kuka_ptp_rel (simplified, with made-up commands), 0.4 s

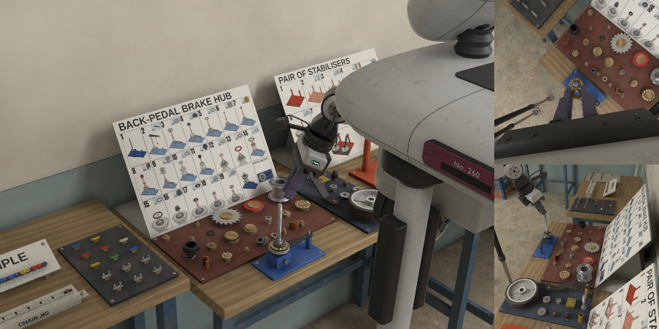R joints 86 107 -86 135 -68 56 -15, 606 -14 186, 20 37 -91, 87 -49 -1, 17. Torso joints 658. Camera -443 791 948, 74 -49 -47, -55 -84 1

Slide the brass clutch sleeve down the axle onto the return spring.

PTP_REL {A1 -2.41, A2 1.13, A3 -0.73, A4 1.45, A5 -2.13, A6 -2.08, A7 4.18}
GRIP(12.5)
